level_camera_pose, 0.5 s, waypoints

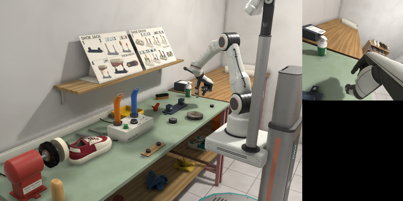R 386 662 2086, -8 99 15, 78 -3 63, 26, tips 21 33 177, 21 100 178, 9 62 105, -14 57 94, -30 56 85. Base. Camera 762, 0 32 95, 100 0 0
R596666772492599515578497563026t500500500i500500500m500500500r500500500l500500500 B500500500

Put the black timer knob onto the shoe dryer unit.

R616678766497597525598497521026m500500499
